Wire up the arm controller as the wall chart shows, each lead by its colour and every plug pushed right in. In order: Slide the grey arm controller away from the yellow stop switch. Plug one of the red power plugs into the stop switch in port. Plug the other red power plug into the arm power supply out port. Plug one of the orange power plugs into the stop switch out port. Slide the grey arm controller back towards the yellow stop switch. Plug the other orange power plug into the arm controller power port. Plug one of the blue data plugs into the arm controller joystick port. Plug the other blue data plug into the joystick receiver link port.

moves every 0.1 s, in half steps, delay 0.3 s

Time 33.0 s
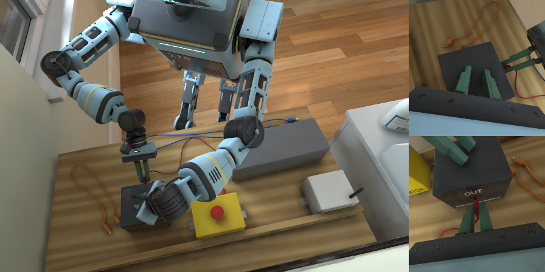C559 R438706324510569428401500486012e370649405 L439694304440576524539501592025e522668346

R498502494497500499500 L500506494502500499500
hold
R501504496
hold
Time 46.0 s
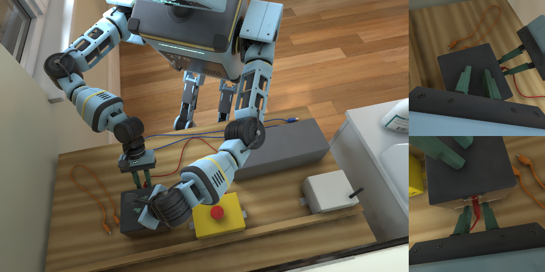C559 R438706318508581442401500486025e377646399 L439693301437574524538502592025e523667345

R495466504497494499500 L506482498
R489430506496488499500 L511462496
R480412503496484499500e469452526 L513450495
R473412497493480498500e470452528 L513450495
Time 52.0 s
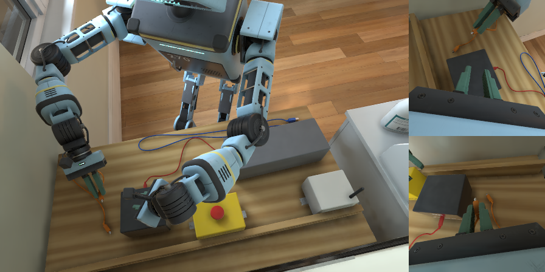C559 R408685309526566429406499465011e359645416 L443679299437574524538502592025e525660343

R499498503500508500500
R500500500
hold
B500500501
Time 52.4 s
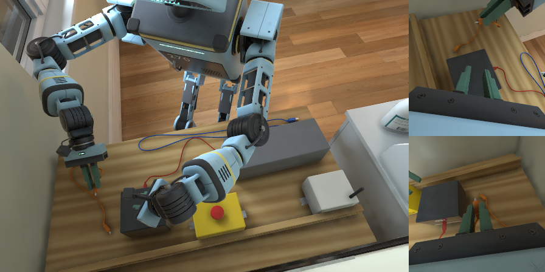C559 R406682311513565425402500483011e358643417 L443679299437574524538502592025e525660343

B497499508
B492497520
B486495534
B481493547
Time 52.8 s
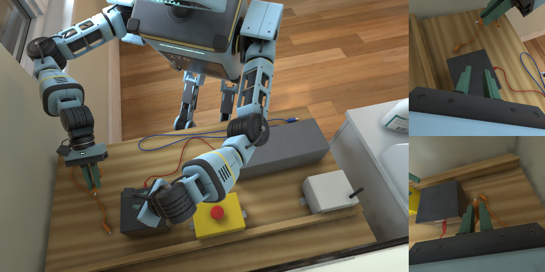C559 R407682311513566426401500483011e359643416 L444679299437574524538502592025e526660344

B477492558
B474491566
B472490570
B472489571
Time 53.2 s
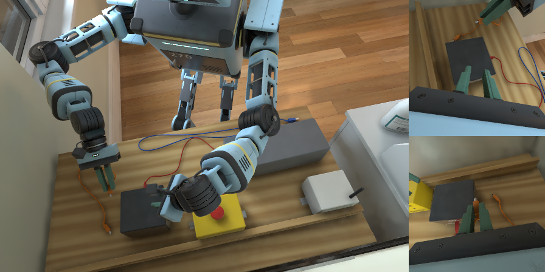C559 R421682309520566427404500474011e363643410 L460679301435574518529502596025e536659353

B472489570
B474490565
B478492557
B482494546
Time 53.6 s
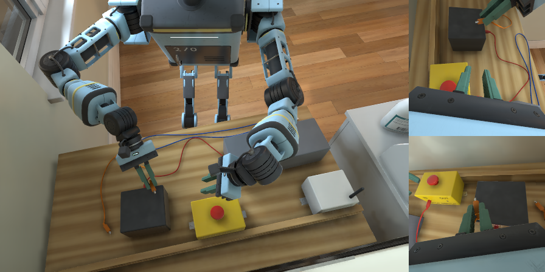C559 R459682313537566434413500451011e381643395 L498679314433574502505502600025e563660386

B486495534
B492497521
hold
hold
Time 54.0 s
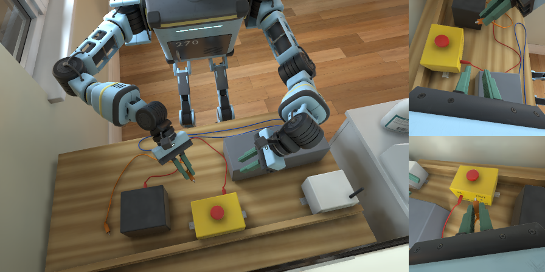C559 R484682320547566441422500438011e392643389 L523679327433574491489502599025e573660407

hold
hold
hold
hold
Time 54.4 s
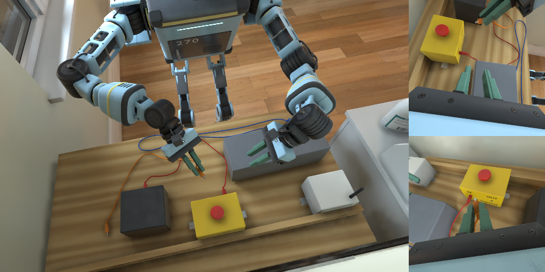C559 R488682321548566442423500436011e393643388 L526679329434574489487502599025e574660408

hold
R494510499500516500500
R488522498500530500500
R489536494498536500500
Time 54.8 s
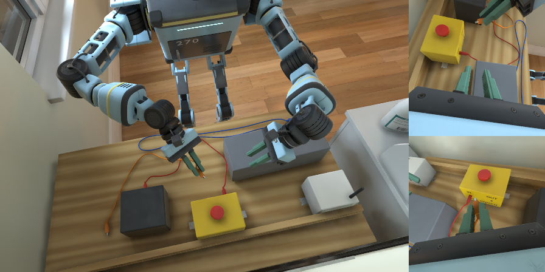C559 R487682321548566442423500436011e393643388 L526679329434574489487502599025e574660408

R490548490498536500500
R492560488498536500500
R492570488498536500500e538538491
R494572487498532500500e538538493
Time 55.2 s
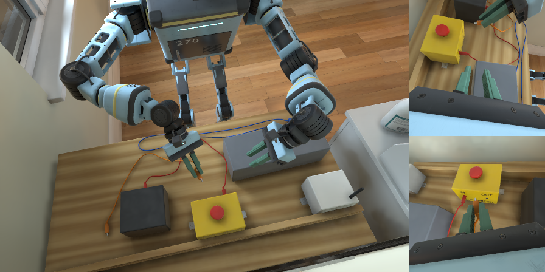C559 R485688320535565433411500454011e396648387 L526679329434574489487502599025e574660408

R494564489498526500500e536538494
R497538493498514500500
R498512498
hold
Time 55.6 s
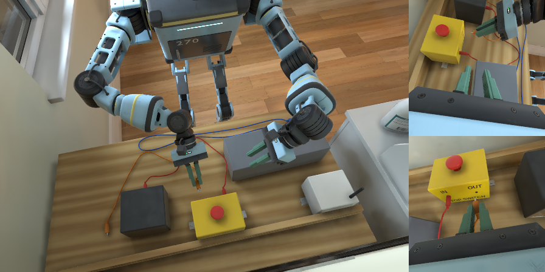C559 R484703317517564425403500478011e404657385 L526679329434574489487502599025e574660408

hold
R508498491502500502500
R511494484
R509494483
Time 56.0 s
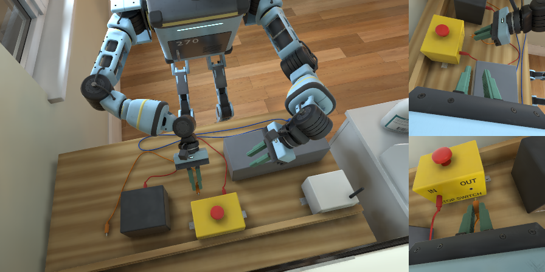C559 R483706316514564424402500482011e405658385 L526679329434574489487502599025e574660408

R504498487
R501500492
R500500498
R500500500
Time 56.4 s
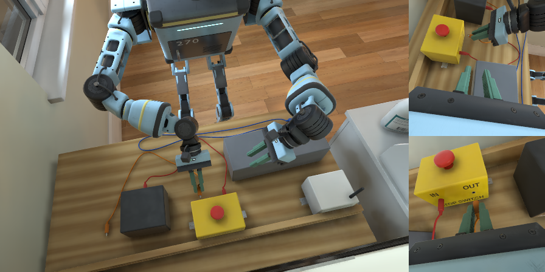C559 R485706313514564425402500482011e408657385 L526679329434574489487502599025e574660408

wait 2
R503502496
R503502492
R504502489498500500500
R502502488
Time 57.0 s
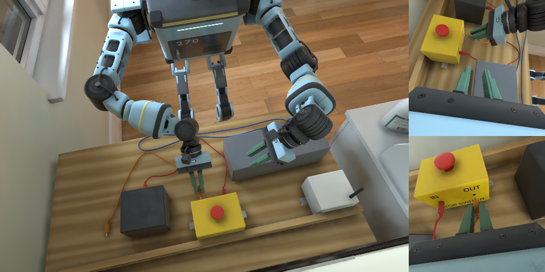C559 R485706312514564425402500482011e409658385 L526679329434574489487502599025e574660408

R502500490
R502498490
R502500488
R502500486
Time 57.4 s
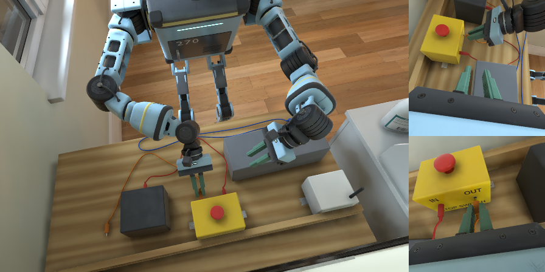C559 R486706310514564424402500482011e410658384 L526679329434574489487502599025e574660408

R503500484
R503500482
R504500478
R503500474
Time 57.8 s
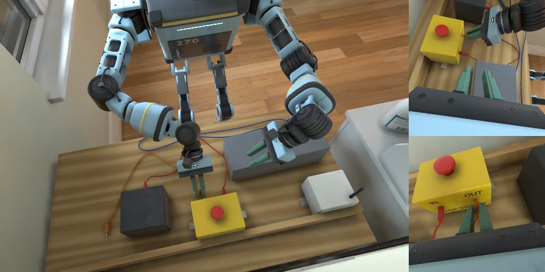C559 R486706309514564425402499482011e411658384 L525679330434574489487502599025e574660408

R504500476
R500502498498500500500
hold
hold
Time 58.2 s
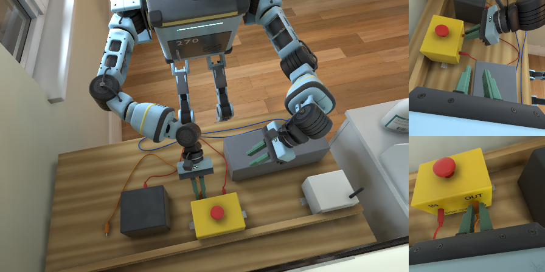C559 R487706308513565425402499482011e413658384 L525678330434574489487503599025e574660408

hold
R501502496
hold
R500502498
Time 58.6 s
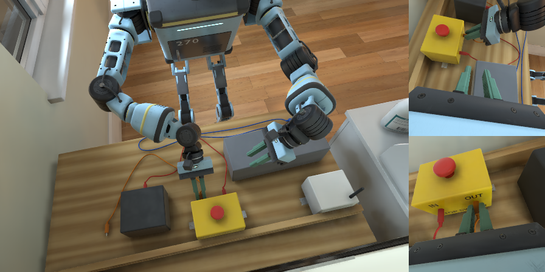C559 R487706308513564425402499482011e412658384 L526679329434574489487502599025e574660408

hold
hold
hold
R500500500
hold
hold
hold
R500500500500500500514
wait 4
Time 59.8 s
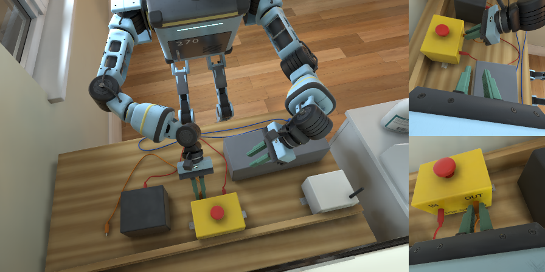C559 R487706308514564425402499482025e412658384 L526679329434574489487502599025e574660408

hold
R493466515 L515502507502498488500
R485430530 L534504514504496478500
R470410533 L555500524504496476500
R456412531e443452510 L570500531504498478500
R439420522500502500500e434454517 L576500532503498482500
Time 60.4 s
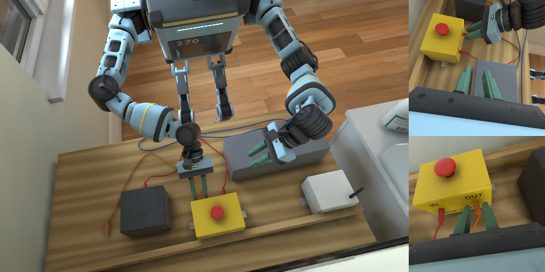C559 R486701310514564424402499482025e408655384 L528679330438578490486502599025e576659409

R423430511e429462524 L575502534502498486500
R411446500e426474529 L573502533504498489500
R402460489502500500500e427482534 L573500533504498489500
R398480480e431492536 L573500533504500489500
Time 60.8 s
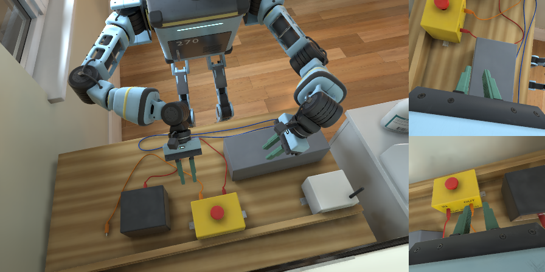C559 R474683316513564424402500482025e394646388 L543679337451587490484502599025e587659414

R397486474500502498500e436496537 L574498531502500490500
R395498471e442500538 L574500531502498490500
R398502468e453502534 L574500531502498490540e547482535
R401514464e460506531 L574502531504498491540e546480537
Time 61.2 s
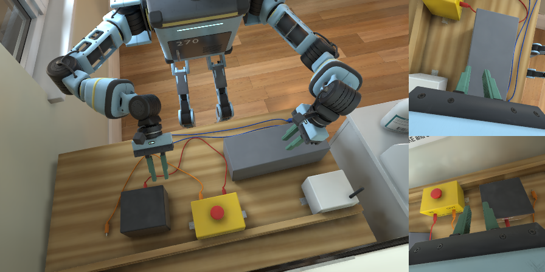C559 R456675313513564425402500482025e382643393 L557679343458590492483501599025e594659418

R403524462502502500521 L573504533504498491540e543484534
R407532461 L571504533502500490527
R413542462 L574504531502498488500
R423558462 L574510531505498485500e533480534
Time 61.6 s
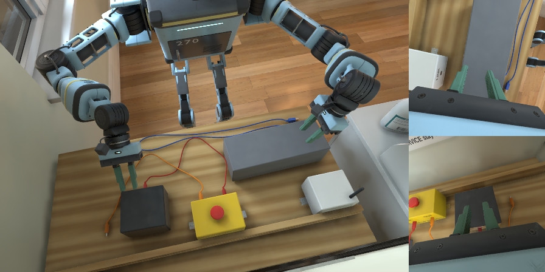C559 R430677305513565425401500483025e369644402 L576680352466594493481501598052e606656428

R436572460 L568514528505498483500e529478532
R452586463500502500500 L555520522505496483500
R467592466 L540526517505496483500
R485584473 L521518510502498488500
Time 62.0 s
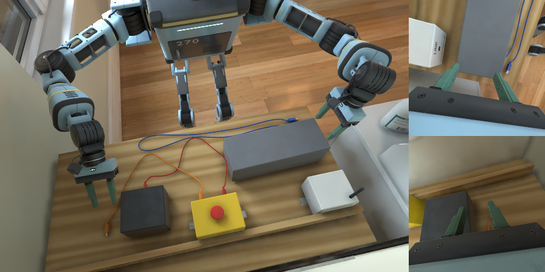C559 R412688296512565425401500484046e368649404 L592681359475597495480501598072e614653435

R493570481
R500540490
hold
hold
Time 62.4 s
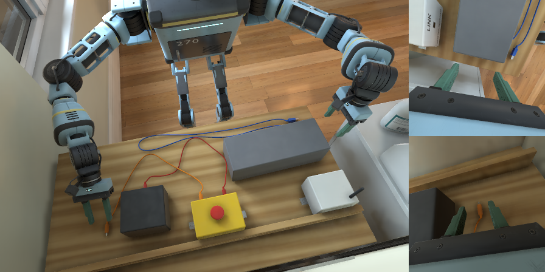C559 R406707289512565425401500485046e373657400 L599685362485599496478500598072e615653438

hold
hold
hold
hold
R500498498
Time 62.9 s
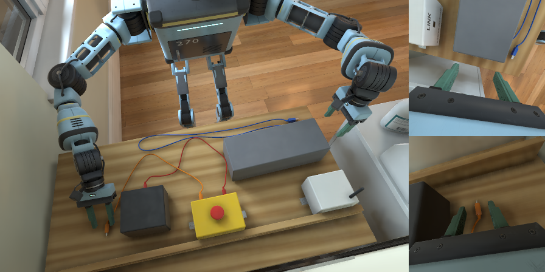C559 R406710288512565425401500485046e374658400 L599685362485599496478500598072e615653438

Re503492496
hold
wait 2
L498522502
L498544502500498500500
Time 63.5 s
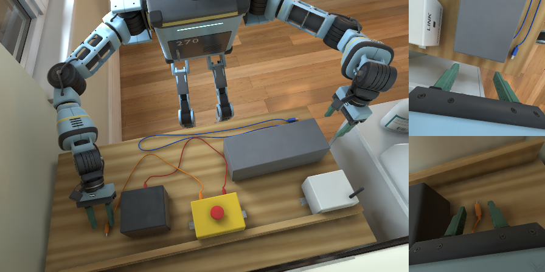C559 R406709288512565425401500485046e374657400 L599685362485599496478500598072e615653438

L498552502
L497548504500498500500
L493540503
L488532500
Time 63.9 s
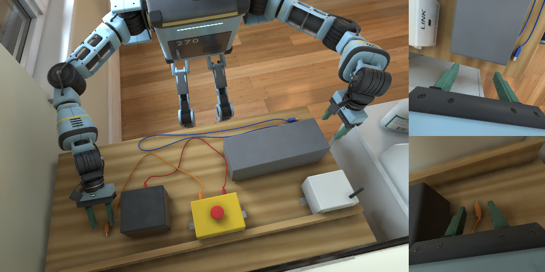C559 R406710288512565425401500485046e374657400 L598693362485599496478500597072e616656439

L480518496
L474506495
L471498493
L457498488
